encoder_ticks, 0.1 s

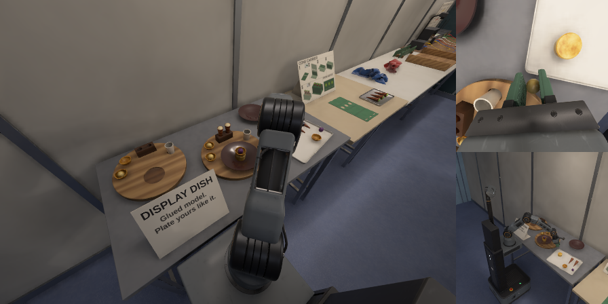R joints 49 39 85 -7 35 -164, 443 -456 84, 19 -33 -92, -86 -50 0, 25. Torso joints 509. Base. Head -35 47. Camera 5 121 657, 56 -39 -73, -57 -82 0
2602,2490,3012,1968,2441,185,25,509,0,0,2048,1651,2581

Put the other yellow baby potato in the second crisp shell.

2554,2415,3103,1962,2429,194,23,509,0,0,2048,1651,2581
